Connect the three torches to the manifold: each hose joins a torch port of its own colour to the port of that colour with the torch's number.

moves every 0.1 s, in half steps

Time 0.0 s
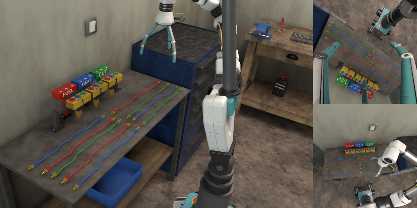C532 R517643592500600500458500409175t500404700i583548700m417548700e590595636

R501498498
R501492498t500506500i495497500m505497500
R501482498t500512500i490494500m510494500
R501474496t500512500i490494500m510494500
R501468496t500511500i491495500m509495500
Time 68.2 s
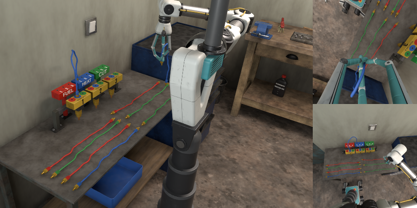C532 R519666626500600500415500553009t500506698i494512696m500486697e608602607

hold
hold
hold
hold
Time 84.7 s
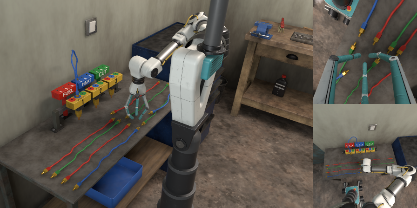C532 R492726578500600500413500550031t500478699i519511699m481511699e562612618

R516414509500506500500
R531420519500512500500
R551438533500520500500
R566456544500526500500
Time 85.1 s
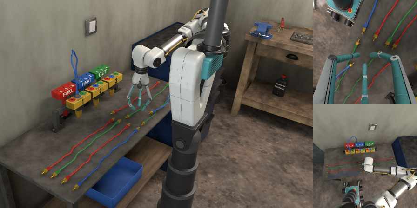C532 R495713581500600500416500554035t500476699i521512699m479512699e571607618

R575474550500528500500
R576484552500530500500
R578490554500528500500
R578496554501526498500
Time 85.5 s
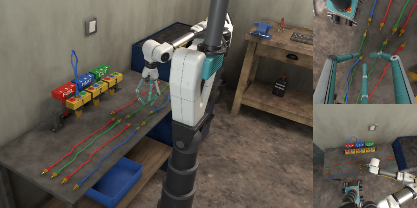C532 R507710589499600500426500567035t500476699i521512699m479512699e589605615

R579502556501520498500
R574508555501516498500
R565510549
R555510541
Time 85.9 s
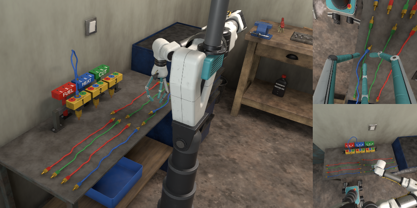C532 R519711598500600500433500574035t500476699i521512699m479512699e602604610

R535508525
R519504512
R507500503500500500500
hold
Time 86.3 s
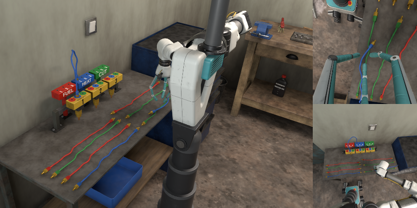C532 R523712602500600500433500574035t500476699i521512699m479512699e607604608

hold
hold
R510510506500494500500
R518524516500488500500
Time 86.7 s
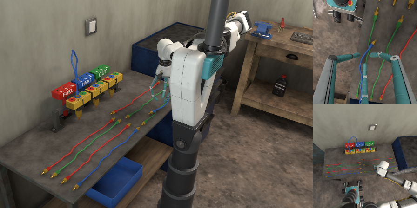C532 R524713603500600500432500573035t500476699i521512699m479512699e607604608

R526540525500482500500
R530550530500480500500
R526558525502482501500
R521562518502486500500
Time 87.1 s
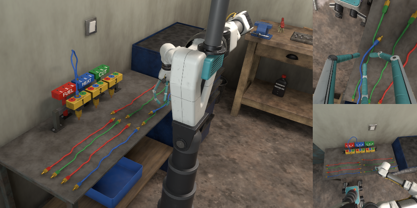C532 R528721607500600500425500566035t500476699i521512699m479512699e608604607

R512560509
R505552503500496500500
R500534500
hold
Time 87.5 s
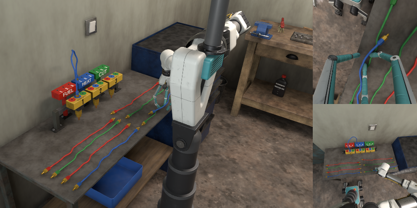C532 R529729608500600500424500565035t500476699i521512699m479512699e605606609

hold
R501500496
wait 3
Rt500502500i498499500m502499500
Rt500505500i496498500m504498500
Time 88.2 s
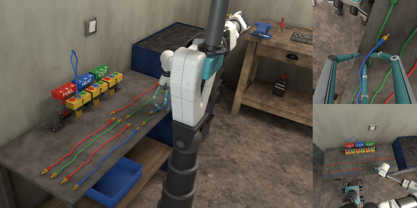C532 R529730608500600500424500564034t500476699i520512699m479512699e604606609

Ri496498500
Rt500505500i496497500m504498500
Rt500505500i496497500m504498500
Rt500505500i496498500
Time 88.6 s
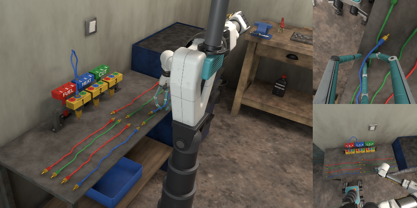C532 R529730608500600500424500564022t500483699i515508699m484509699e604606609

Rt500505500i496498500m504498500
Rt500505500i496498500
Rt500505500i496498500m503498500
Rt500505500i496498500m503498500
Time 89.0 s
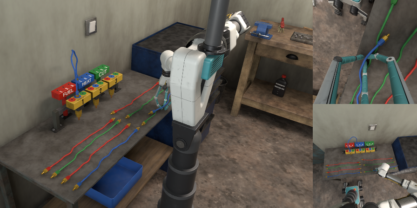C532 R529730608500600500424500564010t500490699i510506699m488507699e604606609

Rt500505500i496498500m503498500
Rt500505500i496497500m503498500
Rt500505500i496497500m503498500
Rt500505500i496497500m503498500
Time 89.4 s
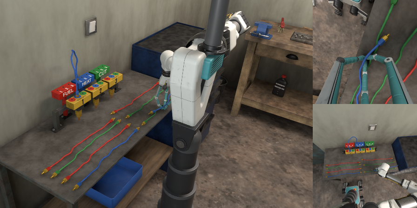C532 R529730608500600500424500564001t500496700i506504700m492504699e604606609

Rt500506500i495497500m504498501
Ri494496499m504498500
Ri493495499m505497500
Rm507496499
Rm507495499
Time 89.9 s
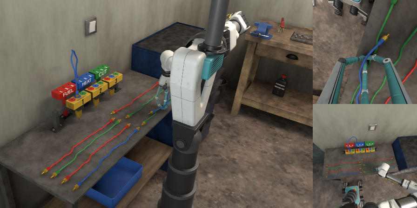C532 R529730608500600500424500564000t500497701i505504702m494504701e604606609

Rt500501498i497497497m503497498
Rm504497498
Rt500512496i487491494m511493495
R501496498t500517494i482489492m516491492
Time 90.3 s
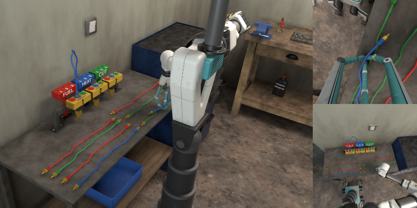C532 R529730608500600500424500565000t500496701i505504701m494503701e604606609

Rt500517494i480488492m518490492
hold
hold
hold
R500484500
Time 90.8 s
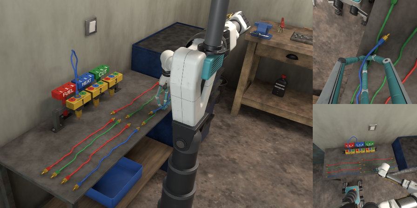C532 R529730608500600500424500564000t500497701i503504701m495503701e605606609

R500468502500498500500
R502448508
R502434510500496500500
R501426514
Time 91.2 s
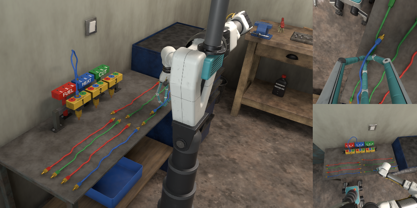C532 R529724610500600500423500564000t500497701i503504701m495503701e608604607

R502422516500496500500
R505422521500496500500
R506422525500496500500
R507426529500496500500
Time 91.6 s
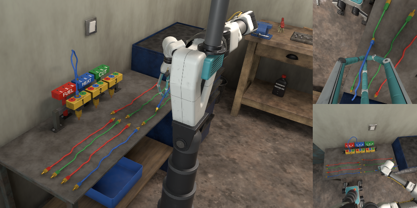C532 R529712613500600500421500562000t500497701i503504701m495503701e613603604

R508428535500496500500
R507430539500494500500
R510430541e519500485
R508432541502494500500e514502489
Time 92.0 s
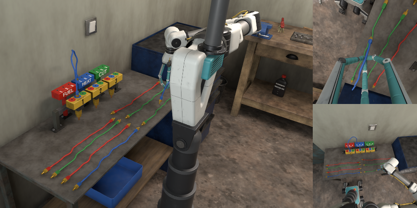C532 R530701619499600500420500560000t500497701i503504701m495503701e617602602

R510432543e514502491
R510432543501496498500e510504491
R510434543500496498500
R508432543500494500500
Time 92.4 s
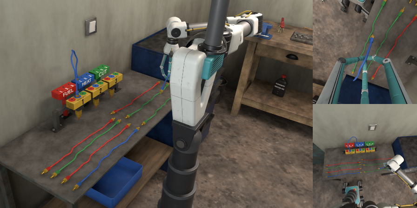C532 R532691626500600500418500558000t500497701i503504701m495503701e619602601

R508432543500494500500
R507430539500494500500
R505428538
R502428534500496500500
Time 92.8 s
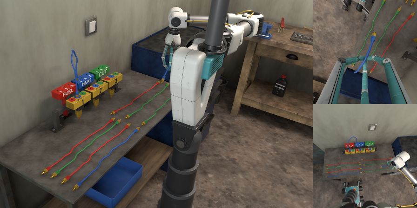C532 R533682633500600500417500555000t500497701i503504701m495503701e619602601

R501426531500494500500
R498424527
R497422521501494498500
R494420518501494498500
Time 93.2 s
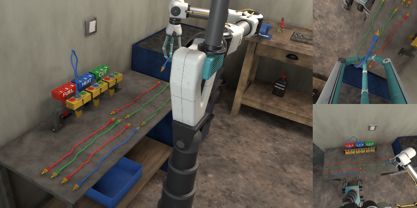C532 R533669639500600500415500553000t500497701i503504701m495503701e617601602

R491420514
R492428510500496500500
R494442508500496500500
R497462503
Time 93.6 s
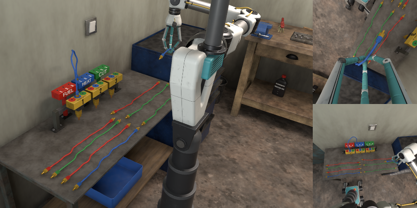C532 R531658641500600500414500551000t500497701i503504701m495503701e614600604

R498478500
hold
hold
hold
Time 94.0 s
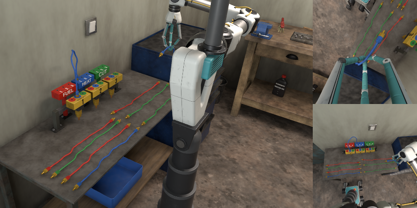C532 R531656642500600500413500550000t500497701i503504701m495503701e613600604

hold
hold
hold
hold
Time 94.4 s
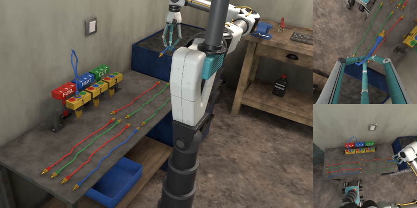C532 R531656642500600500413500550000t500497701i503504701m495503701e613600604

hold
R499482496
R497466495
R489448490
R483446479
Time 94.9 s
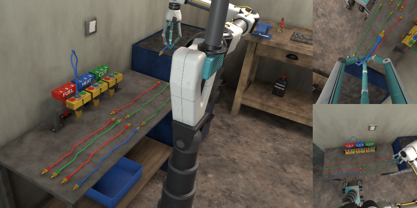C532 R530652641500600500414500550000t500497701i503504701m495503701e612600605

R471466464
R465494449
R461522439
R461540437
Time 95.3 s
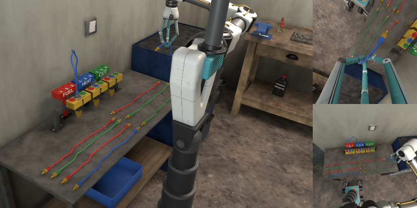C532 R525650635500600500413500550000t500497701i503504701m495503701e610599607

R463552439
R466556440i482487491
R470562443
R471562445
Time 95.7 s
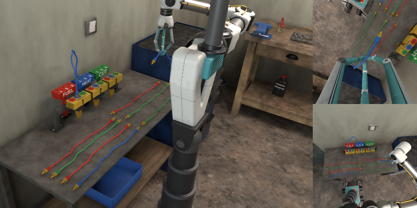C532 R520657627501600500414500550000t500497701i503504701m495503701e608599607

R471564447
R472566449
R474568449
R476568450
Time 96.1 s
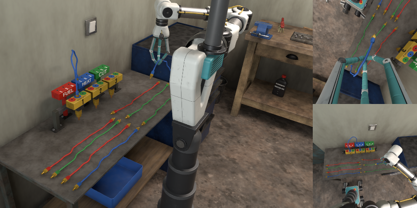C532 R515669619501600500414500550000t500497701i503504701m495503701e606600609

R476570452
R477570456
R478574458
R478574460
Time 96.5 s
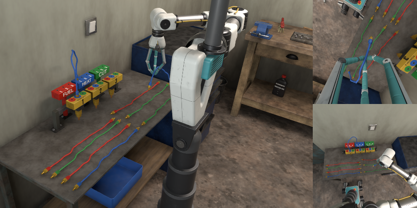C532 R511681612501600500414500550000t500497701i503504701m495503701e602601610

R481576461
R481576463
R484578465
R484576467e472510513
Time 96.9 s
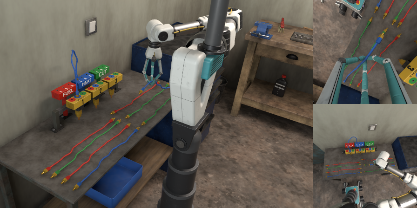C532 R508693606501600500414501550000t500497701i503504701m495503701e597603612

R485568471e474506512
R488556474
R492536483
R497518488
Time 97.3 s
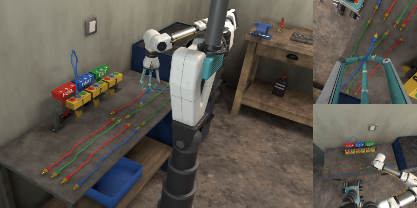C532 R506703603500600500414500550000t500497701i503504701m495503701e593604614

hold
hold
hold
R498512492
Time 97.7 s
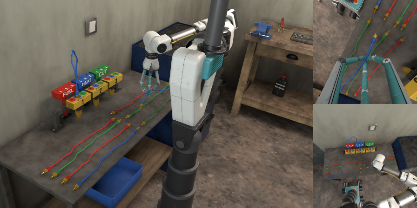C532 R506704602500600500414500550000t500497701i503504701m495503701e592604614

R495528489
R490548482
R487562478
R487570478
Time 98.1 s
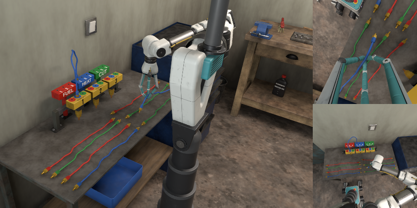C532 R505709601500600500414500550000t500497701i503504701m495503701e589606615

R489574480
R492574483
R494574485
R497564488
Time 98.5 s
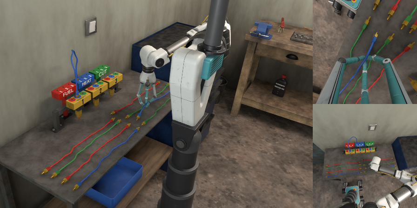C532 R503723598501600500414501550000t500497701i503504701m495503701e583610616

R498550492
R499532494
hold
hold
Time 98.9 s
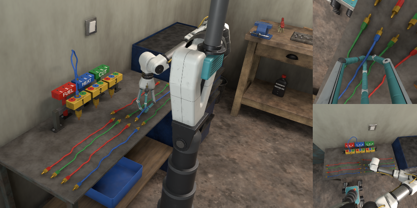C532 R503730597500600500413500550000t500497701i503504701m495503701e580613617

R501498498
hold
Rt500500499i499497498m503498499
hold
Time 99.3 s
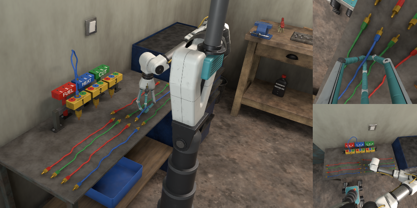C532 R503730597500600500414500550000t500495701i504504701m494503701e580613616

Rt500501499
Rt500505498i494496497m506497497
R500498498t500502499i497497498m504498498
R500500498t500492499i506503499m495504499
Rt500482499i515508499m486509499
R501498498t500481500i517509500m484510500
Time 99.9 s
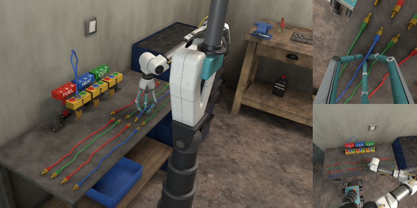C532 R503730597500600500414500550022t500481700i515509700m485509700e580613616

Rt500488500m488507500
R501498498
hold
hold
R499488496
